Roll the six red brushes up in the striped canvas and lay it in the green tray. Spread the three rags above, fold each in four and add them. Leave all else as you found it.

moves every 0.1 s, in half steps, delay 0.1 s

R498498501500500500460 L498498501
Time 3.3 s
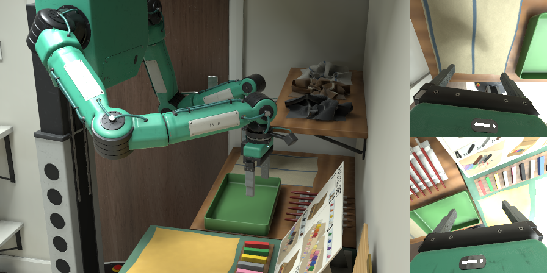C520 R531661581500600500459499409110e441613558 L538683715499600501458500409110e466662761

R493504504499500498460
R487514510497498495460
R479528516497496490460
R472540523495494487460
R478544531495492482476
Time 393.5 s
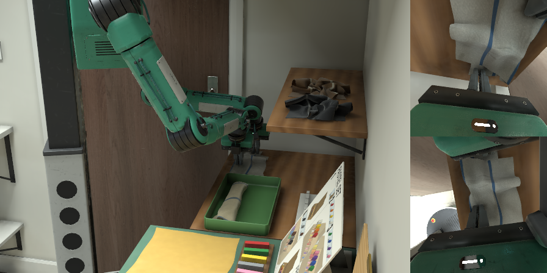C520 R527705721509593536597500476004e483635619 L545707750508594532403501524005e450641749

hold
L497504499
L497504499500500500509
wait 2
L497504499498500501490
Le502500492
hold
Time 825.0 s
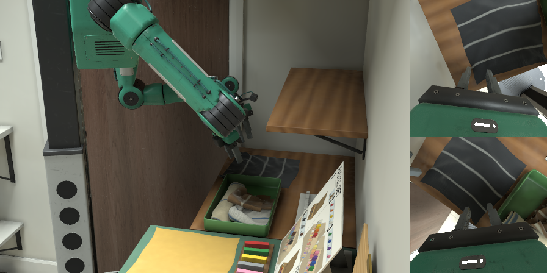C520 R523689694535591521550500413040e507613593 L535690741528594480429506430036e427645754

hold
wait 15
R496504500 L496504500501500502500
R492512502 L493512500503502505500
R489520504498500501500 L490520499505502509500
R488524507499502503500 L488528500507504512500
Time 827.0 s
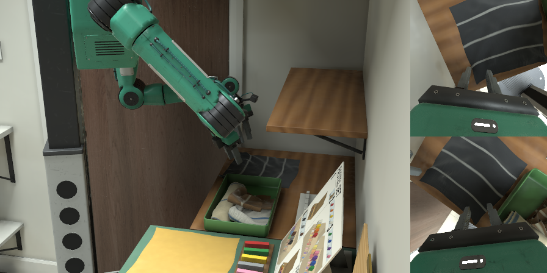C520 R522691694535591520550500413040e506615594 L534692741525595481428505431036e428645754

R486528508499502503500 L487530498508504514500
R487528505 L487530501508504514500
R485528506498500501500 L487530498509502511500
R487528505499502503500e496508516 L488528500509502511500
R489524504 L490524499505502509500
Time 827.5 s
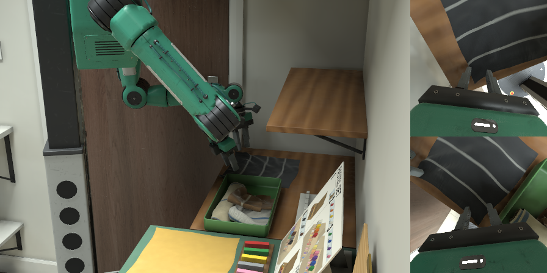C520 R519699696533592519549500413040e503618598 L531701741514598487426502433036e432645754

R494516501 L496516500
R496512500 L497514499
R497512499 L498512501
R498512501 L498512501
R498512501 L500510500
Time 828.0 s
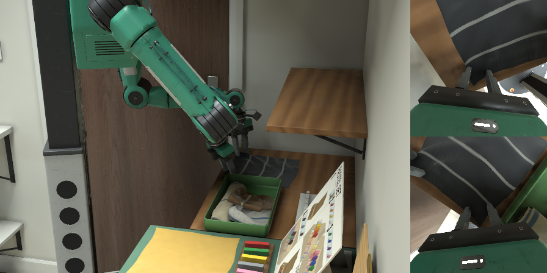C520 R518704696533593519548501412040e502620599 L530705741511599488425500434036e432644754

R498510501 L498508501
R497508499 L497506499
hold
hold
hold
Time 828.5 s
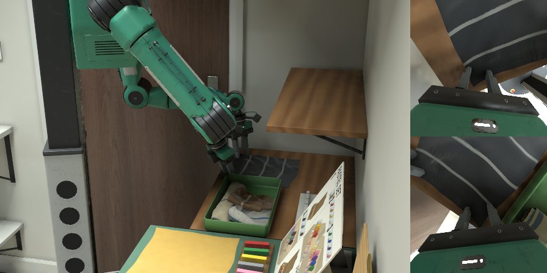C520 R518705696533593519548500413040e501620600 L531707741511599488425500434036e433644754

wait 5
R497502499498500501497 L497502499500500500497
hold
R497502499500500500497 L498502501500500500497
hold
R497502499500500500497 L498502501502500499497
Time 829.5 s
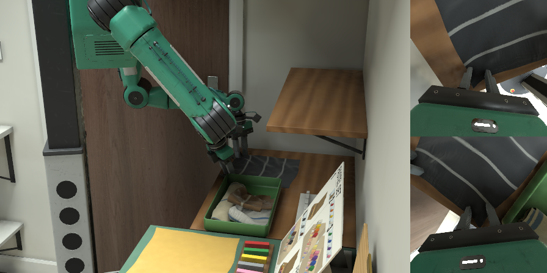C520 R518705696533593518548500413035e501620600 L530707741511599488425500434031e433644754

hold
R497502499501500502497 L497502499500500500497
hold
R499502498500500500497 L498502501500500500497
hold
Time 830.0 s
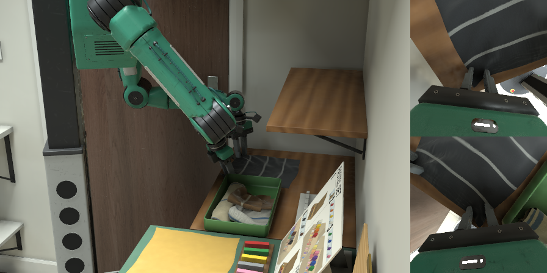C520 R518705696533593519549501413027e501620600 L530707741511599488425500434022e433644754

R497502499500500500497 L498502501500500500497
hold
R497502499500500500497 L498502501500500500497
hold
R497502499500500500497 L498502501502500499497
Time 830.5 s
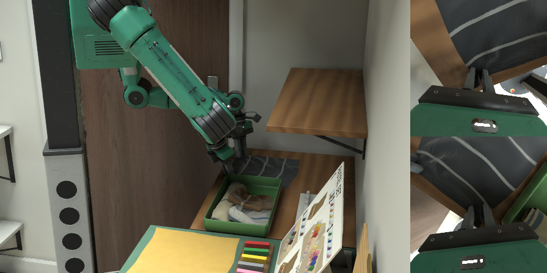C520 R518705696533592519549500413022e501620600 L530707741510599488425500434017e433644754

hold
R497502499498500501497 L497502499500500500497
hold
R499502498500500500497 L498502501500500500497
hold
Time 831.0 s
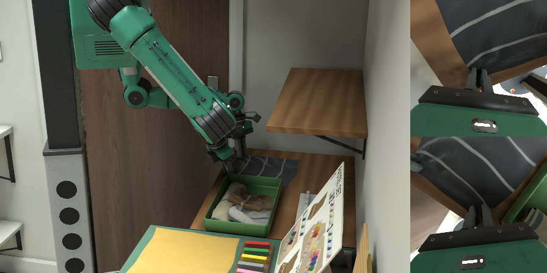C520 R518705697533593518549500413014e501620600 L530707741511599488425500434009e433644754

R499502498500500500497 L498502501500500500497
hold
R497502499500500500497
hold
R498502497498500501497 L498502501502500499497
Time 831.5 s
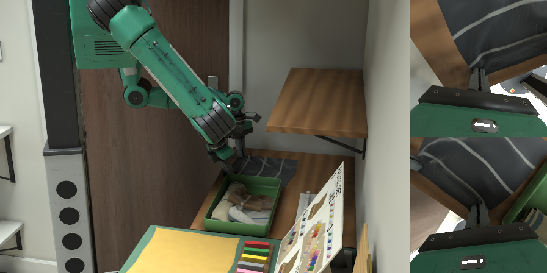C520 R518705697533592519549500413007e501621600 L530707741511599488425500434003e433644754

hold
L498502501
R498502497500502500500 L498502501500500500507
hold
hold
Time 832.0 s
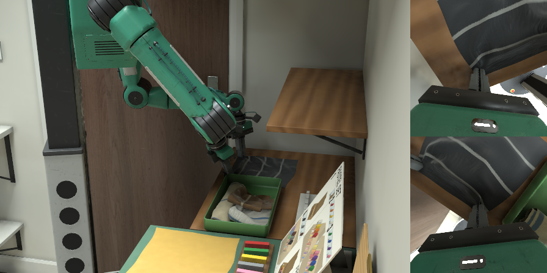C520 R518705697533592519549500413003e501621600 L530707741511599488425500434003e432644754

R497502495498500501500
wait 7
R498496497498500501497 L498496501502500499504
R499488498 L497488502503498498500
R500478500498500504500 L498478504505498497500
R498470501496502505504e518486503 L498470504505498497500
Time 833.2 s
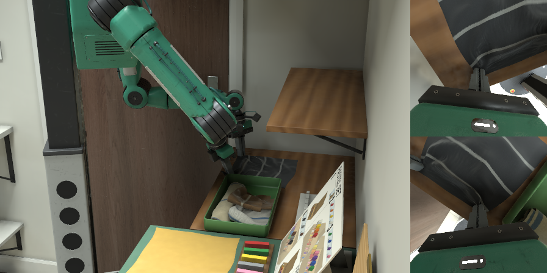C520 R518703697532593518549501413002e502620600 L530705741512599490426502433003e432645754

R498468501496502505500e520484502 L496466505505496497500
R499468503498500504500 L495466503505496497500
R499468503498500504500 L497468502505496497500
R499466503498500504500 L497468502507496496500
R499468503498500504500 L498466501e496500493
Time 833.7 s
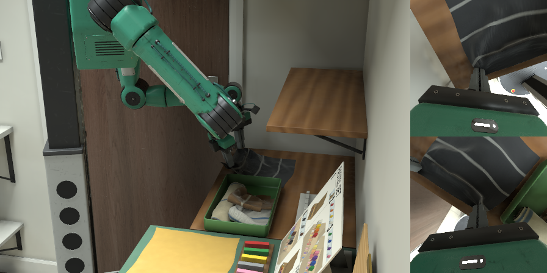C520 R518695698528595516548500412002e506617600 L530697742515599495428507431003e430645754

R499468503498500504500 L498466501504498495500
R501466502 L500466500504498495500
R503466501499500503500 L498468501503498498500
R502466499499500503500 L500466500503498498500
R501468497e515484498 L499468498503496498500
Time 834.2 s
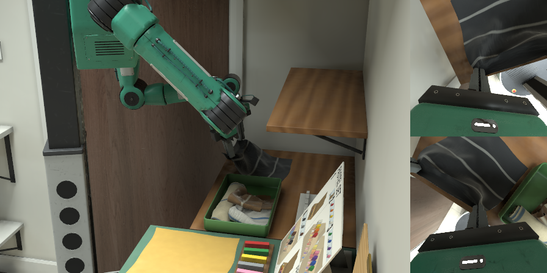C520 R519686698526596515548500413002e508614600 L530688742518598498430511430003e429645753

R503468498498500501500 L503466498502496496500
R507470496498500504500 L505468497502498496500
R511474496 L511472496
R519480494 L518480495502500499500
R526488492498500501500 L524488493502502499500
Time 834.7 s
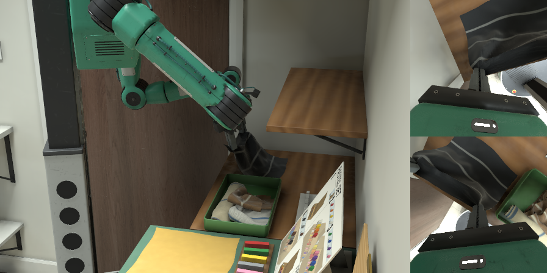C520 R522679698524596514548500413002e512610599 L533681741520598500431514429003e432645753

R529496490 L526496492
R529500490 L527500491500504500500
R527502491 L526502492
R522502494501500502500 L522500494
R516500496 L514500497500502500500
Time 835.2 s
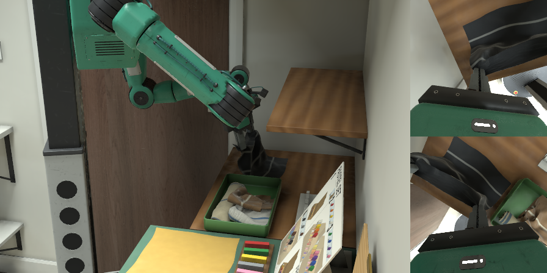C520 R529680696523596513549501413002e513608598 L540681739519598500430514430003e439644752

hold
R501498497 L502498499
hold
L497498499
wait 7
R501500497497498499500 L503500498503504498500
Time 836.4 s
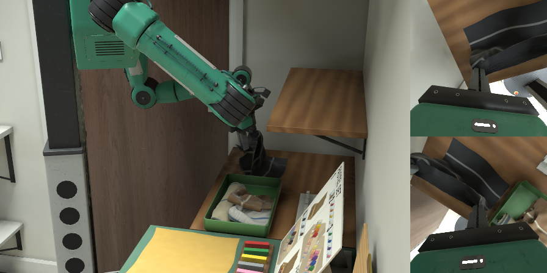C520 R531680695522597513549501413002e513607597 L541681739519598500429514431003e440644752

R506502494496494498500 L510502497506510499500
R511504491495490496500 L516502496510514501500
R516504488495486496500e511484499 L521504493513518502500
R517504486495486496500e512482498 L524502493514522501500
R516504484494486494500 L524504493514522501500
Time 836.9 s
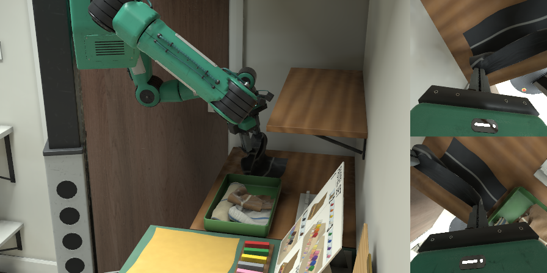C520 R534681693524596512557496418002e515605597 L546682737519598506420519443003e446642754

R514506485494486494500 L522504494513522499500
R514508485493486495500 L522504494513522499500
R516510484493486495500 L523506496513522502500
R516510484493486495500 L523508496513520502500
R518510483493486495500 L523510496509520500500
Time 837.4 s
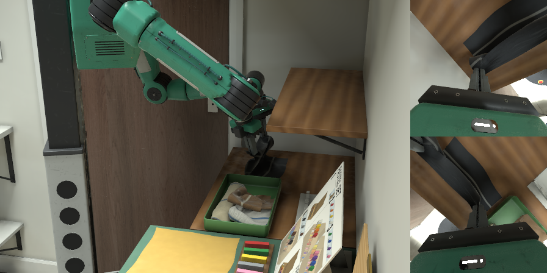C520 R539683691528595512567490426002e516603596 L552685735519597512411522461003e453640755

R516512484493486495500 L521510497508520498500
R514514485493486495500 L522512499505520497500
R514516485491488496500 L521514497505520497500
R514516485491488496500 L520514498506520499500
R514516485493486495500 L520514498506520499500
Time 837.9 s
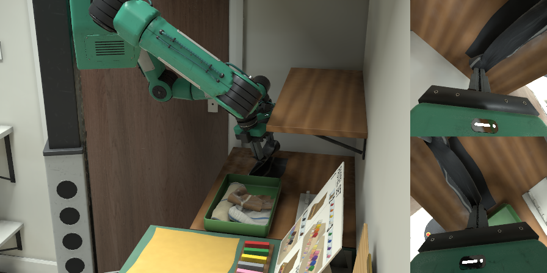C520 R543687689530595511575483436002e517601596 L558688732522597512405524479003e458638756

R513518483493486495500 L520516498506520499500
R515518482491488496500 L520516498505520497500
R513520486491490496500 L520516498505518497500
R513520486494492497500 L517518502505514497500
R511522487494494497500 L517520502504512495500
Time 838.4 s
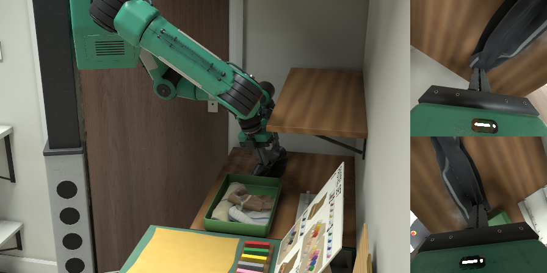C520 R548692687533594510581477446002e518601597 L563693730525596511403525495003e462636757

R511522487494494497500e503498510 L515520503504510495500
R509524488494494497500 L515520503504510495500
R511522487494494497500 L514520504504510495500
R506520487495494499500 L511518503505510497500
R505514488495496499500 L509512504505508497500
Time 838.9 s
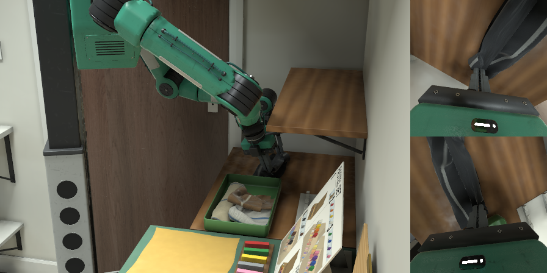C520 R551698685535593510583474451002e518602599 L566699729528595510404528505003e464635756

hold
hold
hold
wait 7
R494498494499506503500 L496494509502494499500
R491492496500510504500 L492488509500488500500
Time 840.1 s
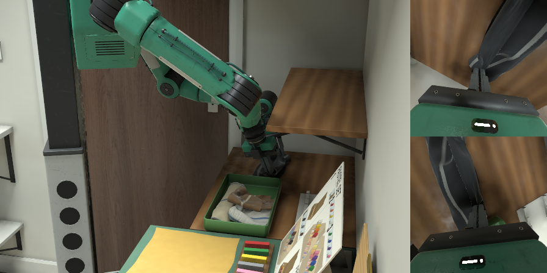C520 R552698685536593510584473452002e518602600 L567700729529595510404528507003e465635756

R486486499503516505500 L486482508498480501500
R483480503506518506500 L481480506497476502500
R479480503506520506500 L478480506497474502500
R479480503506520506500 L476480507497474502500e487508485
R475482505506520506500 L476480507497476502500
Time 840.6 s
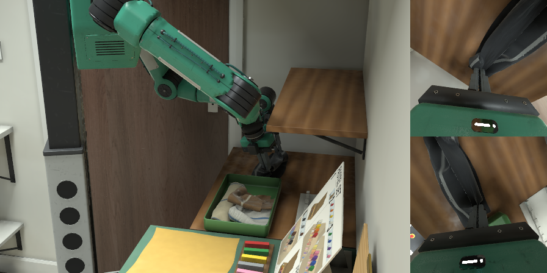C520 R548694687533594510577479439002e516603598 L563696729525596512404527488003e461637754

R477482504506518506500 L474482508497478502500
R475482505506518506500 L473482509497478502500
R477484504506518506500 L474482510496478500500
R474484503506516506500e498502497 L473484509496480500500
R474486503505516504500 L473486509498480501500
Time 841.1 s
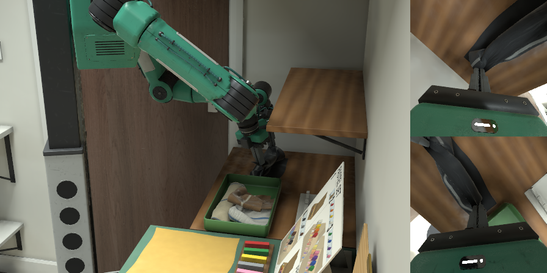C520 R543690688529595510567487427002e515605596 L557691731522597512409525468003e456639753

R474486503505518504500 L474486510498478501500
R472490504506518506500 L472490511496478500500
R471494505506516506500 L472494511496478500500
R471500505506516506500 L469502511497478502500
R472508504506516506500 L474508510497476502500
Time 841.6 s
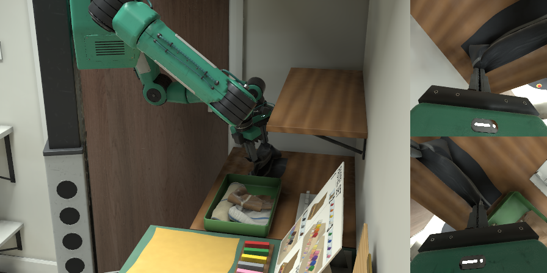C520 R536688689526596511556494417002e512608595 L550689733519597513416523450003e450641751

R475514505506516506500 L478514510495478503500
R483520503502512503500 L487520505497484502500
R490524499501506502500 L493524504497492499500
R496526498 L501526502499496498500
R498528497e497506506 L503524501499496498500
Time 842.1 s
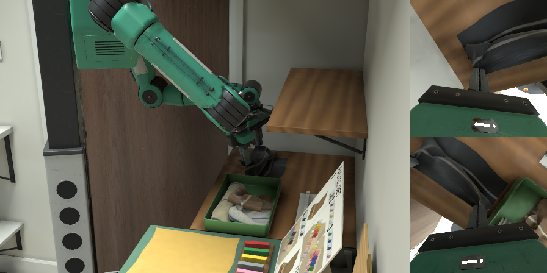C520 R532693690524596512547499412002e509612596 L546694734516598511424520439003e447642749

R498522497e500504507 L503520501
R501514497e500502504 L503514501500498500500
R501508497500502500500 L501508502
L499502503500500500500
L499498503
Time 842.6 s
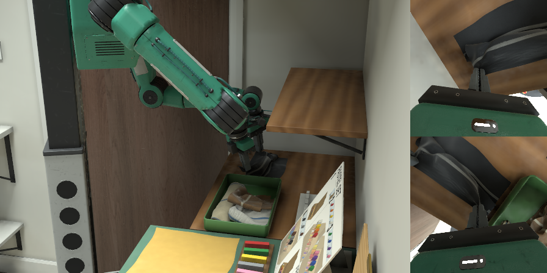C520 R532697690524596512547500411002e508613596 L547698734515598511425519437003e448642748

hold
hold
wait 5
R497490499 L498490504499500498500
R496478500 L495478503496500498500
R495466503499498498500 L491466505495498496500
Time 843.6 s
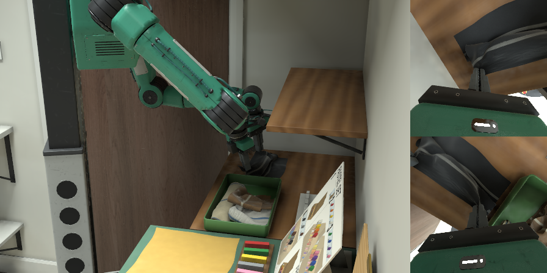C520 R532695690524596512547500411002e509612596 L547696734516598509425518437003e447642749

R493458504 L488460507494498497500
R491454505501500497500 L487456505493498495500
R491454505502500499500 L489454504493498495500
R492454507502498499500e514482497 L488452502493498495500
R492454507501498497500 L488454502491498496500
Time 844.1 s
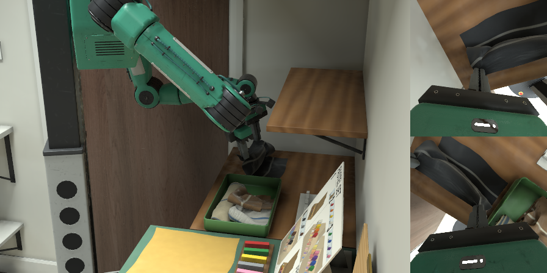C520 R530684692525596514548500412002e511609594 L544685735520598503427517434003e443643751

R491454508 L486454503491500496500
R491454508502500499500 L486454503494500497500
R491454508502500499500 L484456504494498497500
R488456507502498496500 L483458503493498495500
R482458505 L480458505494498494500e486502496
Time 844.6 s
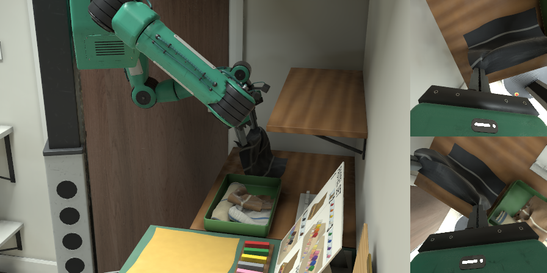C520 R528673694527595515548500412002e513606593 L541674736524597497428515432003e439644752

R481458506502500496500 L478458506495498496500
R478460506502500496500e508490502 L476460507498498497500
R476462507502500496500e508490502 L476462507498498497500
R476460507501500495500 L474462508497498495500
R477460508501500495500 L474460508497498495500
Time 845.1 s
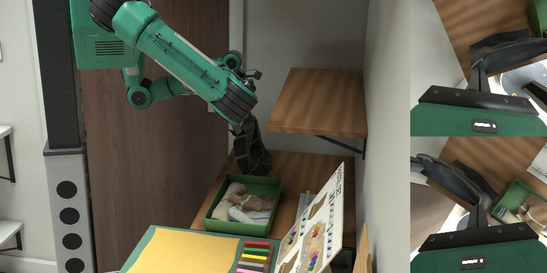C520 R523662695531594517549500413002e515604594 L535664738528596494430516430003e434644753

R476462507502500496500 L472462507498498497500
R476462507502500496500 L473462506498500497500
R476462507504500495500 L473462506497500495500
R478462506502500496500 L476462507499498494500
R480468505502500496500 L480470505
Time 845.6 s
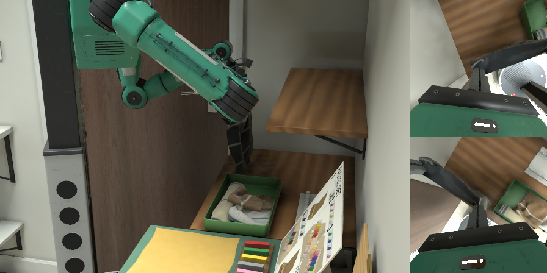C520 R517652697534592519549501413002e515604595 L529654739532594493431518429003e430645754

R484476504 L484478504499498498500
L492486502
hold
L499498498
hold
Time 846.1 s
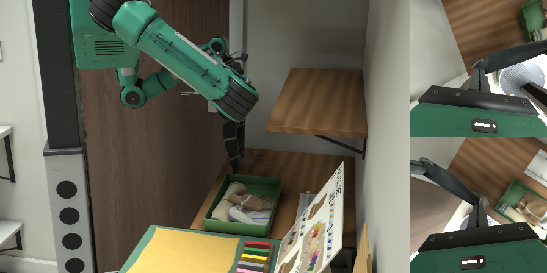C520 R516650698535592520549501413002e516604596 L527651740533594492432518429003e429645755

R497498499
hold
hold
hold
hold
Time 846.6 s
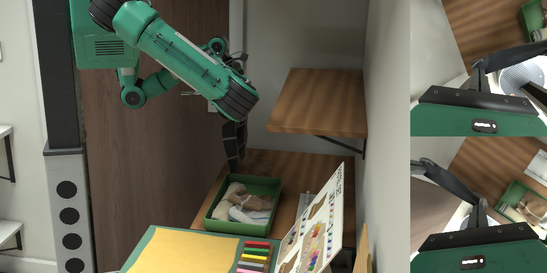C520 R515649698535592520549501413002e516604596 L527651740533594492432518429003e429645755

hold
hold
hold
hold
hold
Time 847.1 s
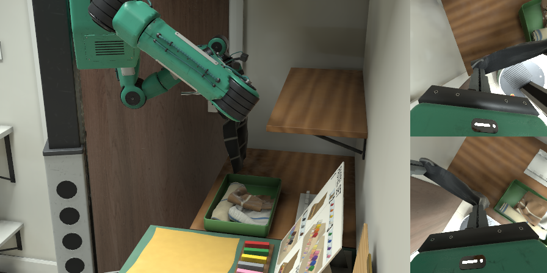C520 R515649698535592520549501413002e516604596 L527651740533594492432518429003e429645755

hold
hold
hold
hold
hold
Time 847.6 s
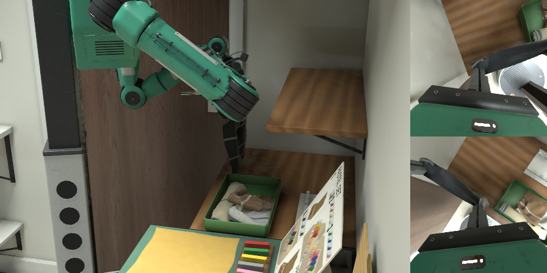C520 R515649698535592520549501413002e516604596 L527651740533594492432518429003e429645755

hold
hold
hold
hold
hold
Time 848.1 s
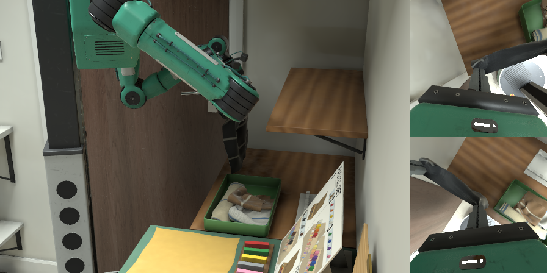C520 R515649697535592520549501413002e516604596 L527651740533594492432518429003e429645755

hold
hold
hold
hold
hold
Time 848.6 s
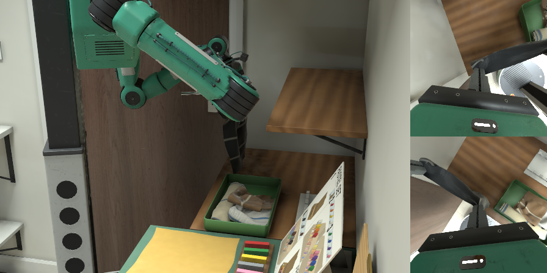C520 R515649697535592520549501413002e516604596 L527651740533594492432518429003e429645755

hold
hold
hold
hold
R496502500e504496502 L493504500
R494508501 L485508502
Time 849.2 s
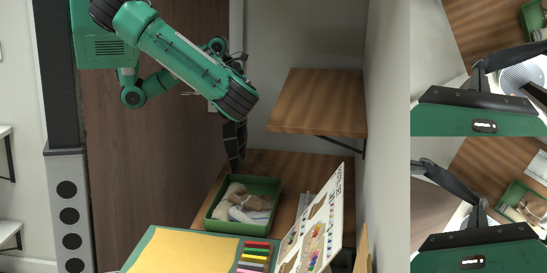C520 R515650698535592520549501413002e516603596 L527651740533594492432518429003e429645755

R489512501 L480514505501500502500
R488516502498500501500 L476518507502500503500
R491522500 L480524505504500502500
R499524498 L488526502504500502500
R509524495 L502526499502500503500
